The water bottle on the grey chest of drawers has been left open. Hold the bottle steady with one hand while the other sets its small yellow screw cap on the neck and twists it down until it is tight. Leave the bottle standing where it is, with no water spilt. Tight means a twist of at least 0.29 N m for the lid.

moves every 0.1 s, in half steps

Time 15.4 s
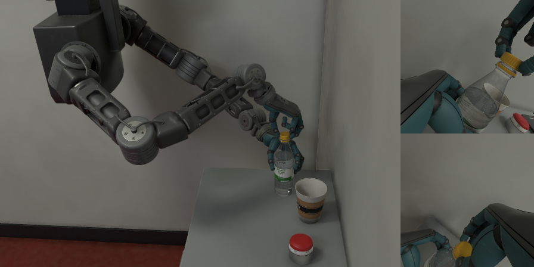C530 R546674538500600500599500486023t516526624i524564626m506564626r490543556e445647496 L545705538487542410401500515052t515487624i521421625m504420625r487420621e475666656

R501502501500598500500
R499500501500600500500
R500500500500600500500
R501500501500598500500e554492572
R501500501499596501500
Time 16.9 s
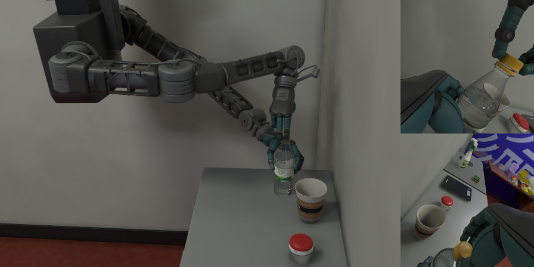C530 R546675538500600499464499407026t515524625i524566626m506566626r490543556e471623531 L545705538486542410401500515052t516487625i521421625m504420625r487420621e475665656

R500500500503496500500t501496500i500505500m500505500
R500500500500478500500t500491500i500512500m500511500r500498504
R500500500500456500500t500495500i500509500r500497506
R500500500500430500500i500504500m500505500r500498508
R500500497500410500500t500501500e466482411
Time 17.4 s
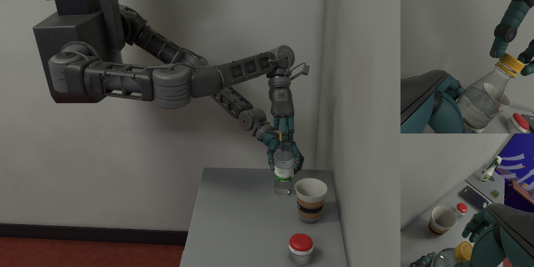C530 R547675538500600500501500400044t515517624i524576626m506576626r490540563e468623522 L545705538487542410401500515052t515487624i521421625m504420625r488420621e475665656

R499500499500402500500r500500504
R499500499501400501500m500499500
R499500501501400501500
R499502501500400500500e446492425 L500500500
R499502501500400500500
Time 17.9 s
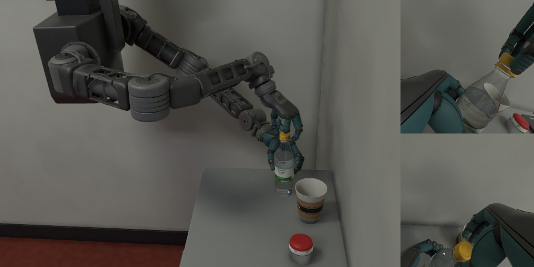C530 R546675538500600499579500439042t515518625i524575626m506575626r490540566e455620500 L545705538487542410401500515052t515487624i521421625m504420625r488420621e475665656

R500500500501400501500
R501500499501402501500
R501500499503404500500e463502464
R500502500503410500500
R501500499503418500500e489500488 Lt501476496
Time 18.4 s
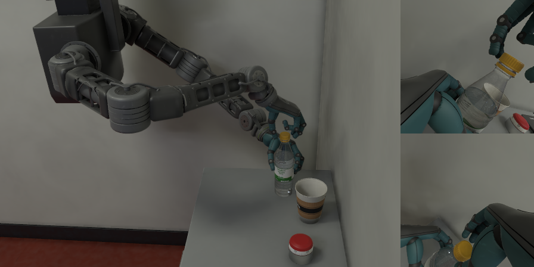C530 R546675538500600499598500519042t515518625i524575626m506575626r490540566e444620489 L545705538487542410401500515052t515487624i521421625m504420625r488420621e475665656

R501502499501426501500
R501498499501434499500
R501500501501452499500
R500500500500476500500
R500500500500492500500
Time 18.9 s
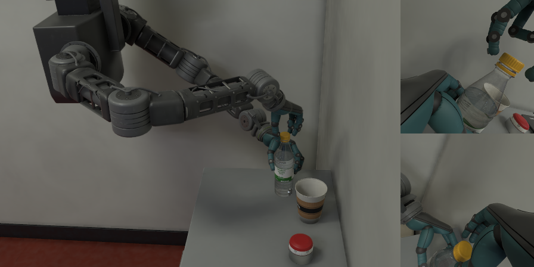C530 R546675538501600500582499557042t515518625i524575626m506575626r490540566e444623489 L545705538487542410401500515052t515487625i521421625m504420625r488420621e475665656

hold
hold
Rt500505500i500494500m500494500
hold
Rt500505500i500494500m500494500
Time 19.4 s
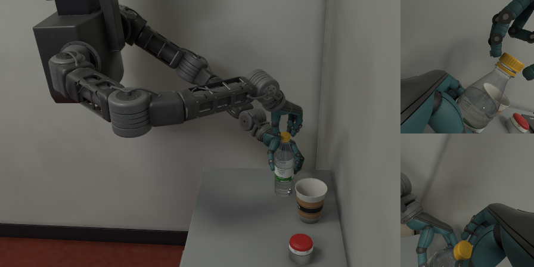C530 R546675538501600500582499557033t515522625i524570626m506570626r490540566e444623489 L545705538487542410401500515051t515487625i521421625m504420625r488420621e475665656

Rt500504500i500494500m500494500
Rt500504500i500494500m500494500
Rt500505500i500493500m500494500
Rt500506499i499496499m500497499
Rt502522493i498489496m500490495r500501498 Lt502476496r499503500
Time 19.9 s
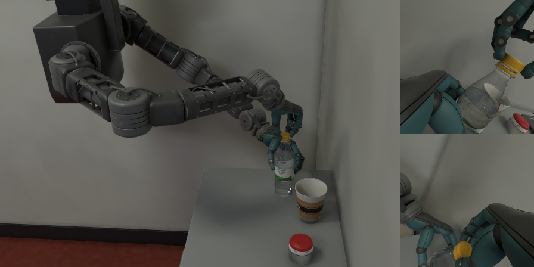C530 R546675538501600500582499557025t515525625i524565626m506565626r490540566e444623489 L545705538487542410401500515052t515487625i521421625m504420625r488420621e475665656

Rt504536485i497482493m499484491r500500497
R500500500t505541481i497479491m499481490r500500497
Ri496477491m499479490r500500497
Rr500500497
Rr500500497
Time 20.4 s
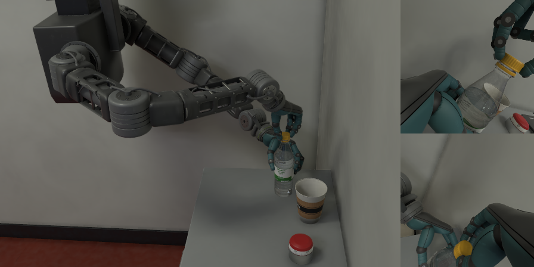C530 R546675538501600500582499557022t516527624i524565626m506564625r490540561e444623489 L545705538487542410401500515052t515487625i521421625m504420625r487420622e475665656

Rr500501497
hold
hold
Rr500501498
hold
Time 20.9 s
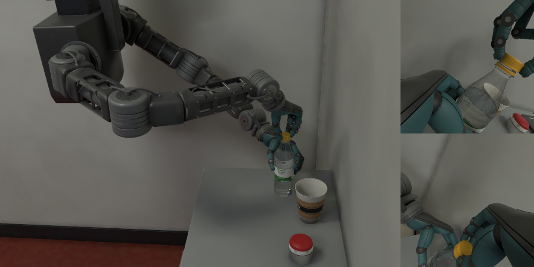C530 R546675538501600500582499557022t516527624i524565626m506564625r490542557e444623489 L545705538487542410401500515052t515487625i521421625m504420625r487420622e475665656

R500500500499510501500
R500500500499528501500r500501499
R500500500500548500500
R500500500500564500500 Lm500506499r501504499
R500500500500574500500
